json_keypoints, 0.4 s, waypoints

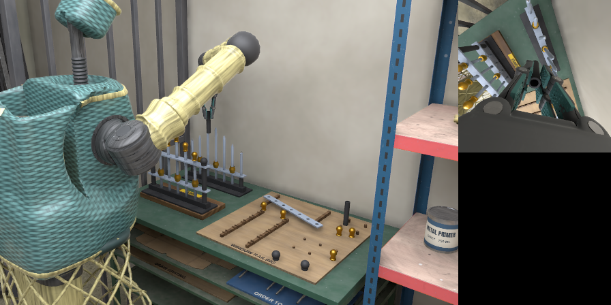R 764 183 354, -1 0 -100, 79 -61 -1, 16. Base. Camera -709 -1331 915, 69 65 -33, 69 -73 0
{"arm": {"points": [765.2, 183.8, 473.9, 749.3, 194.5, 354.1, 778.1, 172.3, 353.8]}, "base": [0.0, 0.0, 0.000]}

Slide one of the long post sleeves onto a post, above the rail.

{"arm": {"points": [798.4, 330.6, 427.0, 788.5, 334.9, 307.1, 806.7, 325.9, 307.0]}, "base": [0.1, 0.0, 0.000]}
